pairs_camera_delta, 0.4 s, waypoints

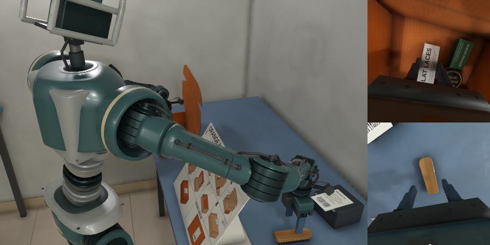R 346 310 1085, 3 87 48, 13 48 -87, 64. L -63 42 1685, 20 85 49, 19 46 -87, 38. Base. Camera 1649, -2 -88 -47

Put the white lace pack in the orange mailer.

R: position x=+1 y=+0 z=+1 rotation rx=+0.0 ry=+0.5 rz=+0.1 | L: position x=+0 y=+19 z=+10 rotation rx=-0.3 ry=-0.3 rz=+0.6 grip=+11 | base forward=+0 left=+0 turn_left=+0.0
